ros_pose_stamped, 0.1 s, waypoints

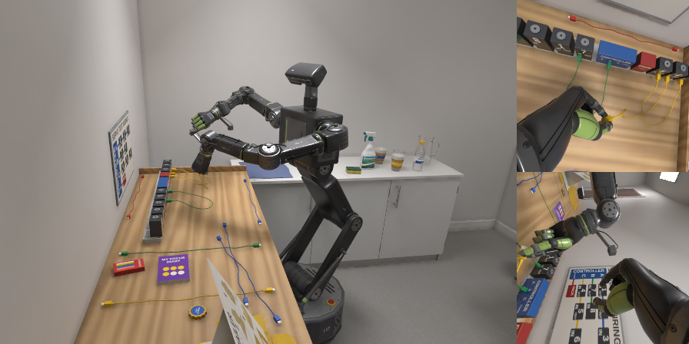R 503 -293 327, 80 -18 -58, 42 85 32, 13, tips 15 27 125, 15 67 126, 7 44 74, -10 40 66, -21 39 60. L 485 -207 164, -53 -58 -62, -74 -3 67, 1, tips 18 -35 125, 16 -56 126, 6 -45 63, -10 -43 56, -22 -42 51. Base. Camera 1130 1360 781, -49 -80 -35, -86 51 3
right_pose: {position: {x: 0.5032, y: -0.2935, z: 0.3269}, orientation: {x: 0.272, y: 0.845, z: 0.041, w: 0.459}}
right_gripper: {position: 0.0129}
right_thumb: {thumb_x: 0.0147, thumb_y: 0.0271, thumb_z: 0.1248}
right_index: {index_x: 0.0154, index_y: 0.0665, index_z: 0.1256}
right_middle: {middle_x: 0.0066, middle_y: 0.0435, middle_z: 0.0738}
right_ring: {ring_x: -0.0098, ring_y: 0.0404, ring_z: 0.0661}
right_little: {little_x: -0.0210, little_y: 0.0387, little_z: 0.0601}
left_pose: {position: {x: 0.4851, y: -0.2074, z: 0.1636}, orientation: {x: 0.718, y: -0.542, z: -0.039, w: 0.435}}
left_gripper: {position: 0.0009}
left_thumb: {thumb_x: 0.0178, thumb_y: -0.0346, thumb_z: 0.1248}
left_index: {index_x: 0.0159, index_y: -0.0563, index_z: 0.1258}
left_middle: {middle_x: 0.0065, middle_y: -0.0447, middle_z: 0.0626}
left_ring: {ring_x: -0.0101, ring_y: -0.0432, ring_z: 0.0559}
left_little: {little_x: -0.0220, little_y: -0.0422, little_z: 0.0508}
base: {forward: 0.0000, left: 0.0000, turn_left: 0.000}

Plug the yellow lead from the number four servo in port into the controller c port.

right_pose: {position: {x: 0.5033, y: -0.2831, z: 0.3133}, orientation: {x: 0.163, y: 0.852, z: 0.041, w: 0.495}}
right_gripper: {position: 0.0124}
right_thumb: {thumb_x: 0.0148, thumb_y: 0.0271, thumb_z: 0.1248}
right_index: {index_x: 0.0154, index_y: 0.0667, index_z: 0.1256}
right_middle: {middle_x: 0.0066, middle_y: 0.0436, middle_z: 0.0734}
right_ring: {ring_x: -0.0099, ring_y: 0.0405, ring_z: 0.0662}
right_little: {little_x: -0.0211, little_y: 0.0391, little_z: 0.0597}
left_pose: {position: {x: 0.4849, y: -0.2074, z: 0.1637}, orientation: {x: 0.718, y: -0.542, z: -0.039, w: 0.435}}
left_gripper: {position: 0.0010}
left_thumb: {thumb_x: 0.0175, thumb_y: -0.0468, thumb_z: 0.1208}
left_index: {index_x: 0.0177, index_y: -0.0432, index_z: 0.1210}
left_middle: {middle_x: 0.0064, middle_y: -0.0447, middle_z: 0.0633}
left_ring: {ring_x: -0.0097, ring_y: -0.0423, ring_z: 0.0558}
left_little: {little_x: -0.0216, little_y: -0.0421, little_z: 0.0508}
base: {forward: -0.0002, left: -0.0002, turn_left: -0.001}
